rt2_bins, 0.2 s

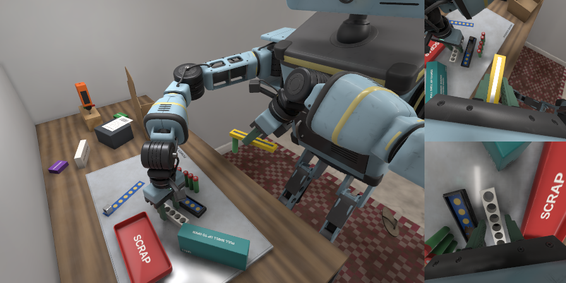R 595 -145 35, 1 1 -100, 96 29 1, 42. L 360 -68 241, 17 -55 -82, -96 -28 -1, 24. Base. Camera 736 298 591, -46 -68 -57, -81 58 -3

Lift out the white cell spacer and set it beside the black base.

0 128 128 145 129 128 126 159 128 128 128 128 128 128 221 128 128 128
